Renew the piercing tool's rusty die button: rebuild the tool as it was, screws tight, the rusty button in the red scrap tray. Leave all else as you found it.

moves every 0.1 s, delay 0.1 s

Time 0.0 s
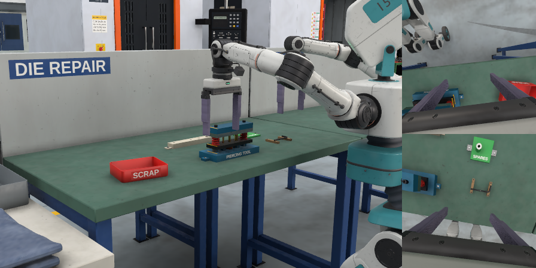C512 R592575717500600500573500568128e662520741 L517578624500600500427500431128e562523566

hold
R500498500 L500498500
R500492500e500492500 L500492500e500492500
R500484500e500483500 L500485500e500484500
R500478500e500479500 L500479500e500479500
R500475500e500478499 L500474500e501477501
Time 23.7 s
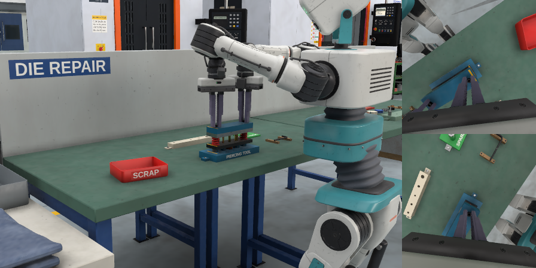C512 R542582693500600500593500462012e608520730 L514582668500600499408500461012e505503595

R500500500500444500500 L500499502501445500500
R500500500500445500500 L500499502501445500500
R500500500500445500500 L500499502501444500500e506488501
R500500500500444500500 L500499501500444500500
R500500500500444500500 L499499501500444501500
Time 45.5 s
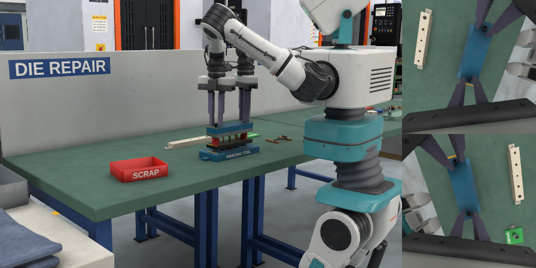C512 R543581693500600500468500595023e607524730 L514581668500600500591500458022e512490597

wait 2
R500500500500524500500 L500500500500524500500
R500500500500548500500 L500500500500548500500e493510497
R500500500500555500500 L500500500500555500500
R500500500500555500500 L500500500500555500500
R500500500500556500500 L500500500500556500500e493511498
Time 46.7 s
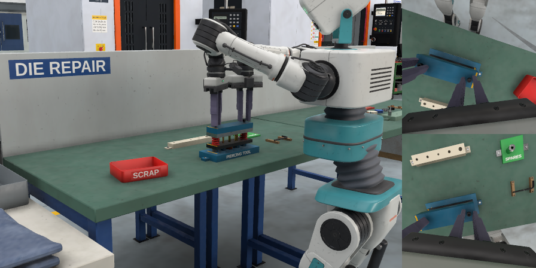C512 R543581693500600500597500525023e607521730 L514581669500600500452501413022e506500595

R500500500500555500500 L500500500500556500500e496509500
R500500500500555500500 L500500500500556500500
R500500500500556500500 L500500501500556500500e497507500
R500500500500556500500 L500501500500556500500
R500500500500556500500 L500500500500555500500
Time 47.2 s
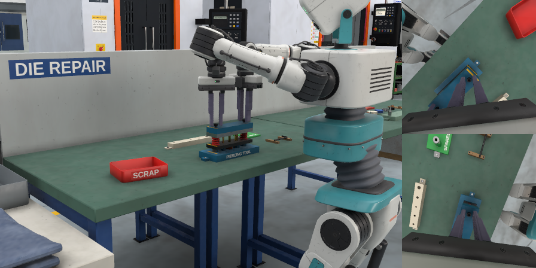C512 R543581693500600500568500427023e608519730 L514581668500600500400500501022e504505594

R500500500500556500500 L500500499500555501500e498507500
R500500500500556500500 L500500500500556500500
R500500500500556500500 L500500500500556500500e499504501
R500500500500555500500 L500500500500556500500
R500500500500555500500 L500500500500556500500
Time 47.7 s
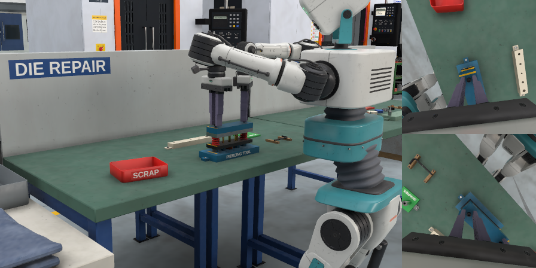C512 R543581693500600500468500405023e608516730 L514581668500600500453501588022e503510595

R500500500500556500500 L500500500500555500500e498506499
R500500500500556500500 L500500500501555500500
R500500500500556500500e500489497 L500500500501556500500e499505499
R500499500500556500500 L500500500500556500500
R500499500500556499500 L500500500500556500500
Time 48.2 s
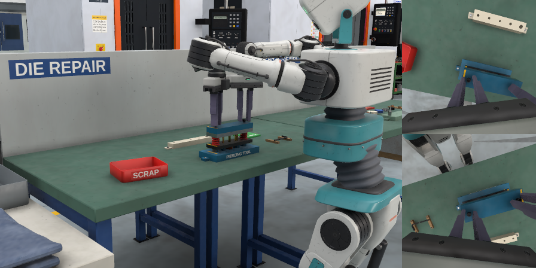C512 R543581693499600500402499483023e609512729 L514581668500600500555500583022e502513594

R500500500500553499485 L500500500500554500486e499504500
R500500500500542500500 L500500500500542500500
R500500500500528500500 L500500500500528500500
R500500500500514500500 L500500500500514500500
R500500500
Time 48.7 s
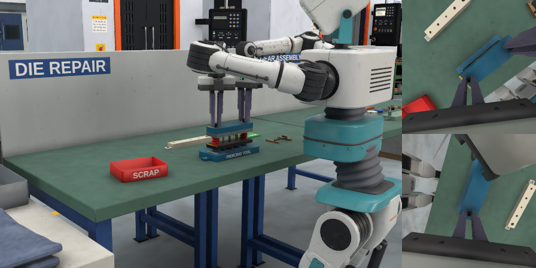C512 R543581693500600500422500563012e609508727 L514580668500600500599500513012e501516595

L500500500500500500496
hold
R500500500500500500504
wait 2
R500500500500476500500 L500500500500476500500
R500500500500452500500 L500500500500452500500e501495499
R500500500500445500500 L500500500500445500500
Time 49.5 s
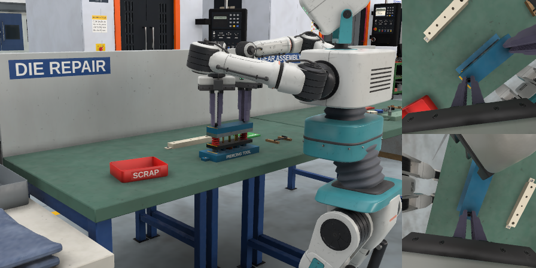C512 R543581693500600500416500554012e609509728 L514580668500600500597500524011e501516595

R500500500500444500500 L501500500500445500500e502493500
R500500500500444500500 L501500501500444500500
R500500500500445500500 L501500501500444500500e502492500
R500500500500444500500 L501500501500445500500
R500500500500444500500 L501500501500445500500
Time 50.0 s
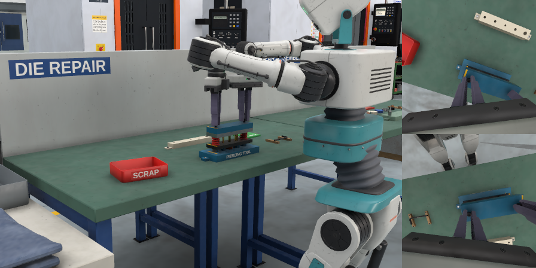C512 R543580693500600500412500452012e608513729 L514580668500600500526500597011e502512594

R500500500500444500500 L501500501500444500500e502493500
R500500500499444500500 L501500501500444500500
R500500500499444500500 L501500501501444500500e502493500
R500500500500445500500 L501500501501444500500
R500500500500445500500 L501500501500444499500e503492500
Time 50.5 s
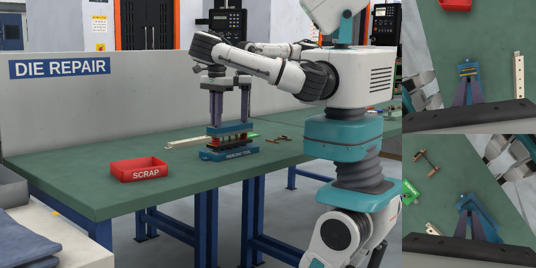C512 R543580693500600500500500400012e608517730 L514580668500600500427500569011e503508594

R500500500500444500500 L501500501500444499500
R500500500500444500500 L501500501500445500500
R500500500500444500500 L500500501500445500500e504490501
R500500500500444500500 L500500501501444500500
R500500500500444500500 L500500501501444500500
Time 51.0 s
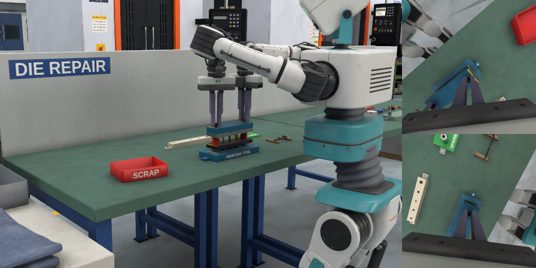C512 R543580693500600500588500452012e608520730 L514580668500600499405500469011e505504595

R500500500500444500500 L500500501500444500500e504490501
R500500500500444500500 L500500501500444500500
R500500500500445500500 L500500501500444500500e506489501
R500500500500445500500 L500500501500445500500
R500500500500444500500 L500500501500445500500
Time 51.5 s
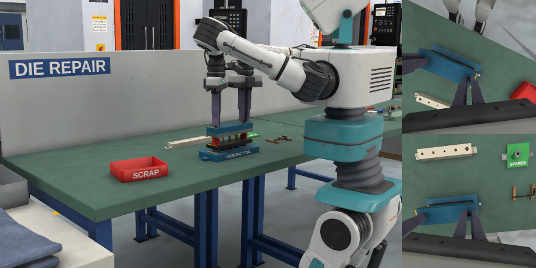C512 R543580693500600500584500554012e607522730 L514580668500600500482500402011e507498595

R500500500500444500500 L500500501500444500500e507487502
R500500500500444500500 L500500501500444500500
R500500500500446500510 L500500501500447500511
R500500500500458500500 L500500501500458500500e507490502
R500500500500472500500 L500500501500472501500
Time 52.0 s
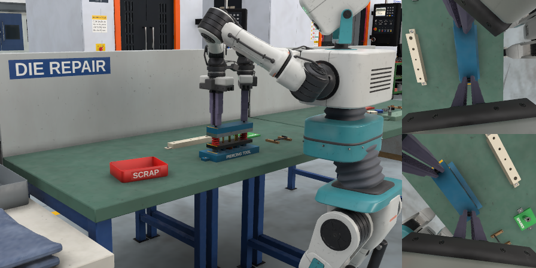C512 R543580693500600500493500600012e607524730 L514580668500600500577500436011e511493596

R500500500500486500500 L500500501500486501500
L500500500500496500500
hold
hold
hold
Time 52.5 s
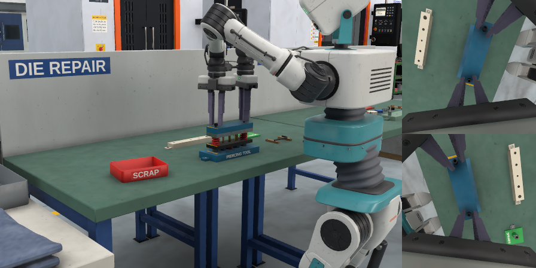C512 R542580693500600500468500595022e607525730 L514580669500600500591500459022e512490597

hold
R500500500500524500500 L500501500500524500500
R500500500500547500500e501493500 L500501500500548500500
R500500500500555500500 L500500500500555500500
R500500500500556500500 L500499500500555500500e493510497
R500500500500556500500 L500500500500556500500
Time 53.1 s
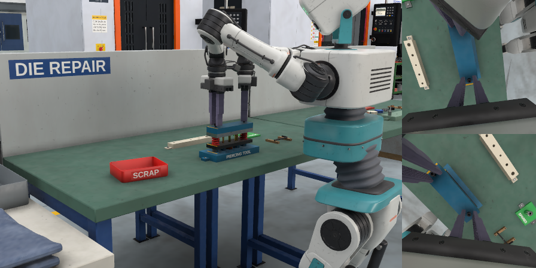C512 R543580693500600500524500597022e607523730 L514580669500600500554500416022e509495596

R500500500500556500500 L500500500500556500500e495510498
R500500500500556500500 L500501500500556500500
R500500500500556500500 L500500500500556500500
R500500500500555500500 L500500500500555500500e496508500
R500500500500555500500 L500500500500555500500
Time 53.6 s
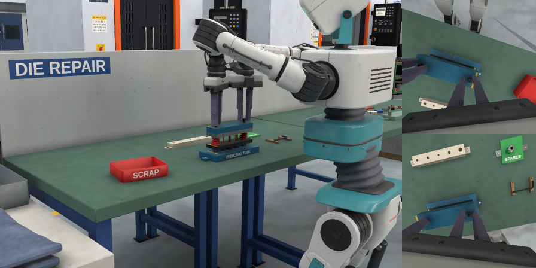C512 R543580693500600500597500525022e607521730 L514580669500600500451500413022e506501595

R500500500500556500500 L500500500500556500500
R500500500500556500500 L500500500500556500500e497508500
R500500500500556500500 L500500500500556501500
R500500500500556501500 L500500500500556501500
R500500500500556501500 L500500500500556500500e498506502
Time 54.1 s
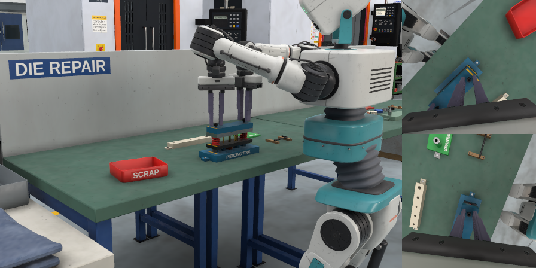C512 R543580693501600500568500427022e608519730 L514580668500600500400500501022e504506594

R500500500500555500500 L500500500500555500500
R500500500500555500500 L500500500500555500500
R500500500500556500500 L500501500500556500500e498507500
R500500500500556500500 L500500500500556500500
R500500500500556500500e502491499 L500500500500556500500
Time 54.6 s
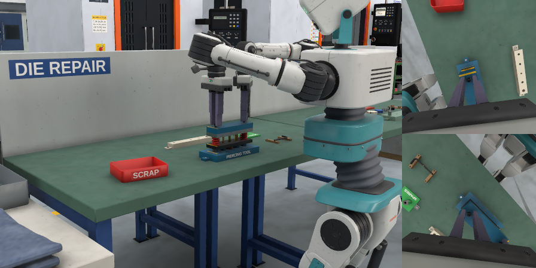C512 R543580693500600500468500405022e608516729 L514580668500600500453500588022e503510594

R500500500500556500500 L500500500500556500500
R500500499500556500500 L500500500501555500500e499504500
R500500500500556500500 L500500500501555500500
R500500500500555500500 L500500500500556501500
R500500500500555500500 L500500500500556501500e499505501
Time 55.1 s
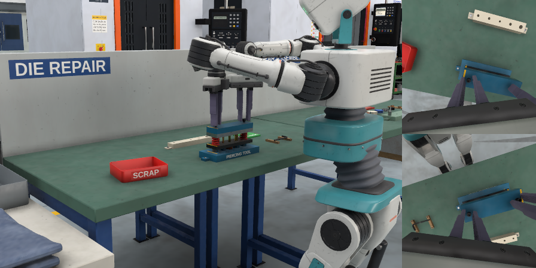C512 R543580693500600500401500483022e609512729 L514580669500600500555500584022e502513594

R500500500500554500485 L500500500500554500485
R500500500500542500500 L500500500500542500500
R500499500500528500500 L500500500500528500500e500500501
R500500500500514500500 L500500500500514500500
R500500500500504500500
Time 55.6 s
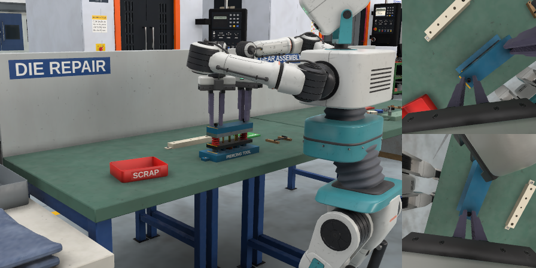C512 R542580693500600500422500563012e609509728 L514580668500600500599500513014e501516595

hold
hold
R500500500500500500504
L501500500500500500504
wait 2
R500500500500477500500 L501500500500477500500
R500500500500453500500 L501500500500454500500
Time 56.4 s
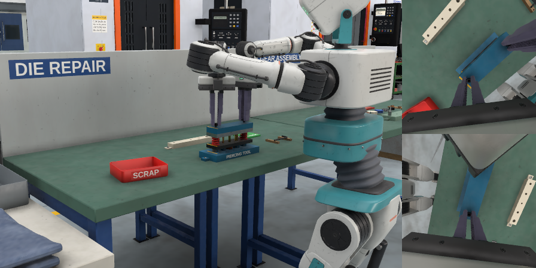C512 R542580693500600500422500562011e609508728 L514580668500600500599500514012e501515595

R500500500500446500500 L501500500500446500500e501495499
R500500500500446500500 L501500500500445500500
R500500500500446500500 L501500500500446500500e502493500
R500500500500446500500 L501500500500446499500
R500500500500446500500 L501500501500445499500e502493500
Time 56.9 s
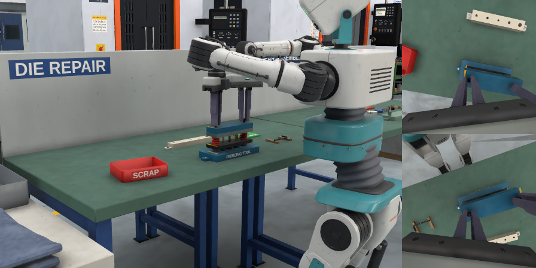C512 R543580693500600500406500465011e609513729 L514580668500600500540500592012e502513595

R500500500500446500500 L501500501500445500500
R500500500500446500500 L501500501500446500500
R500500500500446500500 L501500501500446500500e502492499
R500500500500446500500 L501500501501445500500
R500500500500446500500 L501500501501445500500
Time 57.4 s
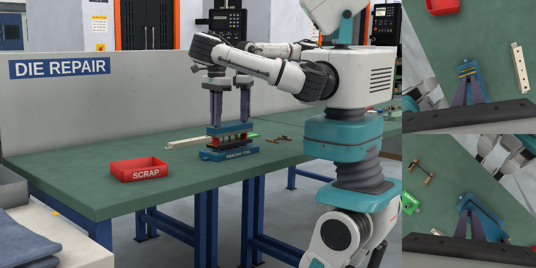C512 R543580693500600500483500401011e608516730 L514580668500600499441500581012e503509595

R500500500500446500500 L501500501500446500500e503492500
R500500500500446500500 L501500501500446500500
R500500500500446500500e499502500 L501500502501446500500
R500500500500446500500 L501500502501446500500
R500500500500446500500 L500500502501445500500e504490500
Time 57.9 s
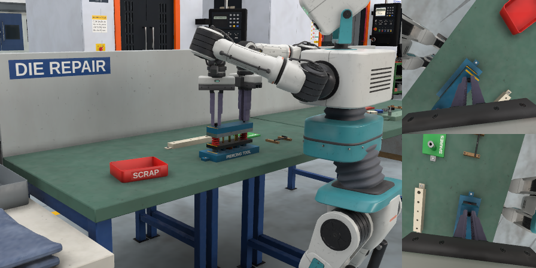C512 R543580693500600500576500435011e608519730 L514580668500600500401500490012e504506594

R500500500500446500500 L500500502501445499500
R500500500500446500500 L500500501501446500500
R500500500500446500500 L500500501500446500500e505489501
R500500500500446500500 L500500501500446500500
R500499500500446500500 L500499501500446500500
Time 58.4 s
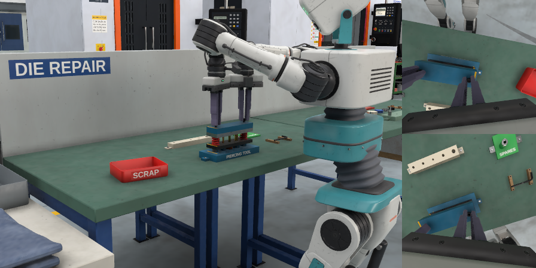C512 R542580693500600500594500533011e608521730 L514580668500600500459500409012e506501595

R500499500500446499500 L500499501501446500500e505489501
R500499500500446500500 L500498501501446500500
R500499500500446500500 L500498501500446500500e507488501
R500499501500450500500 L500499500500450500500
R500500500500469500500 L499500499500469500500
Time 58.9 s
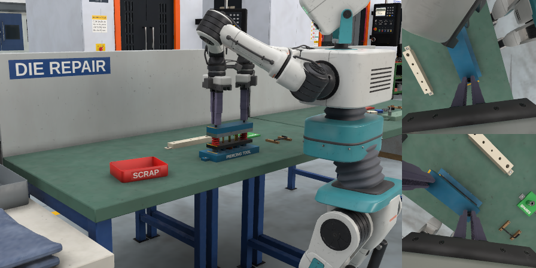C512 R543580693500600500520500598011e607523730 L514580669500600500557500418012e509495596

L500500500
R500500500501498500500
L500500500500500500500
R501500500500500500500
hold
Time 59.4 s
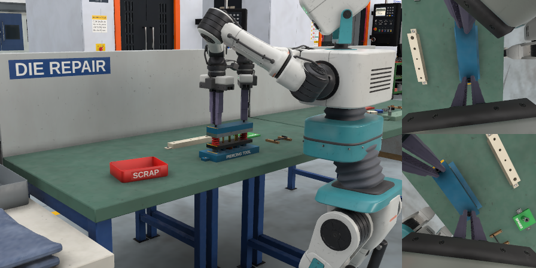C512 R542580693500600500502500600011e607523730 L514580669500600500571500430012e510493596

R500500500500500500515 L500500500500500500514
R500501500500497500500 L500501500500497500500
R500502500500495500500 L500502500500494500500
R500502500500494500500 L500502501500493500500
R500501500500494500500 L500501500500494500500
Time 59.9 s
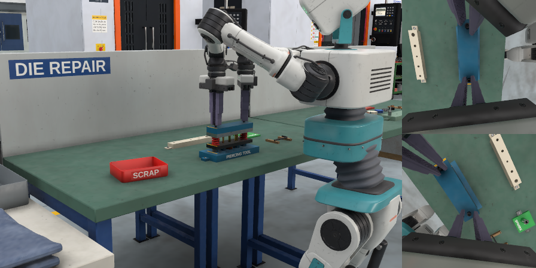C512 R543580693500600500497500600026e607524730 L514580669500600500575500434020e510493596

R500500500500496500500
R500500500 L500500499500499500500
L500500500
R500499500500500500524
R500495500
R500490502
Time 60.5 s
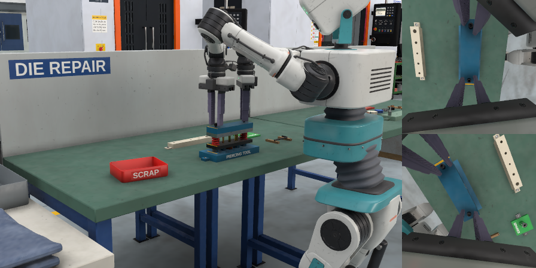C512 R543580693500600500492500600026e607524730 L514580669500600500578500437026e510493596

R501490511
R503492522500502500500 L500499500500500500540
R504498534500514500500 L500493500500500500540
R505503543500527500500 L502487502500501500540e505492500
R507506548500539500500 L512487510500505500540
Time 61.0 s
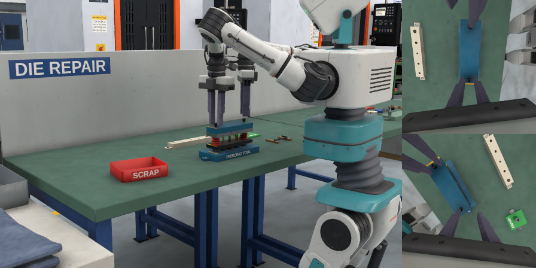C512 R544576702500600500501500600050e611522733 L514579668500600500578500437026e510493596

R508507552500548500500 L522491520500509500540
R507508553500552500500 L529497526500511500530
R506508553500552500500 L529504526500510500500
R507507552501552500500 L520518517500506500500
R507507552501552500500e511499506 L509530508e501509515
